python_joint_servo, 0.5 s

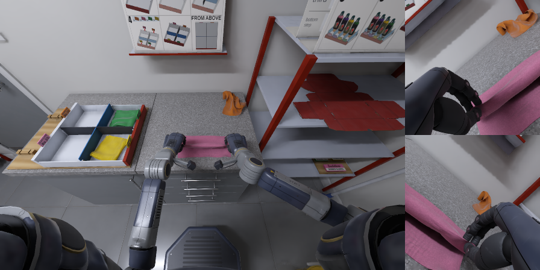R joints 67 43 -116 108 -20 -51 71, 504 -124 47, 43 5 -90, 89 11 43, 0, tips 16 42 122, 24 56 125, 7 56 124, -11 43 56, -22 42 51. L joints 55 -12 -62 107 -3 -38 -8, 505 97 51, 44 -7 -90, -88 15 -44, 0, tips 17 -42 122, 23 -56 125, 6 -53 123, -10 -43 56, -22 -42 51. Torso joints 651. Base. Head 0 52. Camera 108 -1 636, 61 0 -79, 0 -100 0
right.servo_j([1.162, 0.757, -2.026, 1.879, -0.343, -0.891, 1.242])
right.gripper.move(0.000)
right.move_thumb(0.016, 0.042, 0.122)
right.move_index(0.024, 0.056, 0.125)
right.move_middle(0.007, 0.056, 0.124)
right.move_ring(-0.011, 0.043, 0.056)
right.move_little(-0.022, 0.042, 0.051)
left.servo_j([0.952, -0.207, -1.074, 1.867, -0.054, -0.663, -0.143])
left.gripper.move(0.000)
left.move_thumb(0.017, -0.042, 0.122)
left.move_index(0.023, -0.056, 0.125)
left.move_middle(0.006, -0.053, 0.123)
left.move_ring(-0.010, -0.043, 0.056)
left.move_little(-0.022, -0.042, 0.051)
torso.move(0.651)
base.move(0.000, 0.000, 0.000)
head.move(0.000, 0.908)

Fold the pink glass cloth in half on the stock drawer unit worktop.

right.servo_j([1.269, 0.729, -2.148, 1.859, -0.477, -0.801, 1.310])
right.move_thumb(0.017, 0.054, 0.117)
right.move_index(0.022, 0.049, 0.122)
right.move_middle(0.006, 0.049, 0.121)
left.servo_j([0.803, -0.300, -0.841, 1.856, 0.138, -0.554, -0.395])
left.move_thumb(0.017, -0.056, 0.116)
left.move_index(0.022, -0.049, 0.122)
left.move_middle(0.005, -0.048, 0.121)
left.move_ring(-0.011, -0.043, 0.056)
